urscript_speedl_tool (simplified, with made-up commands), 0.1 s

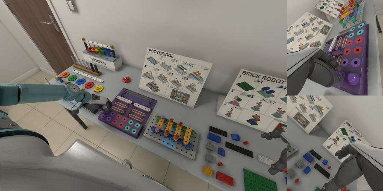R 414 416 104, 0 100 0, 43 0 90, 96, tips 15 -12 123, 21 106 124, 4 106 125. L -236 615 399, 7 100 2, -95 8 -32, 7, tips 15 -36 124, 24 -57 125, 5 -60 125. Base. Camera 670, 0 77 64, 100 0 0

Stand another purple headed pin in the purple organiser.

right: speedl(in_tool([0.000, 0.000, 0.000, 0.00, 0.00, 0.00]), a=5)
right: rq_move(0)
right: set_thumb([0.000, 0.000, 0.000])
right: set_index([0.000, 0.000, 0.000])
right: set_middle([0.000, 0.000, 0.000])
left: speedl(in_tool([0.001, -0.005, 0.015, 0.00, 0.00, 0.00]), a=5)
left: rq_move(255)
left: set_thumb([0.002, -0.018, -0.018])
left: set_index([0.000, 0.000, 0.000])
left: set_middle([0.000, 0.000, 0.000])
set_base([0.000, 0.000, 0.00])
